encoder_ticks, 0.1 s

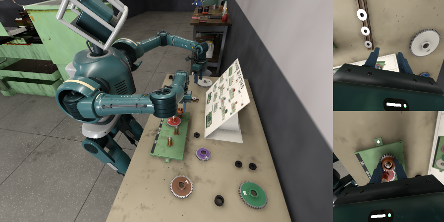R joints 95 -1 -103 90 -84 77 0, 379 89 70, 0 0 -100, 100 0 0, 33. L joints 92 66 -92 98 -89 89 5, 460 360 112, 1 0 -100, 46 89 0, 50. Torso joints 392. Base. Camera 464 -624 687, -17 73 -66, 98 20 -3
3133,2037,882,3071,1090,2929,2044,33,3097,2798,998,3164,1033,3064,2102,50,392,0,0,2048

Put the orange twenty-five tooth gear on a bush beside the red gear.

3120,2036,870,3068,1077,2917,2045,0,3097,2798,998,3164,1033,3064,2102,50,392,0,0,2048
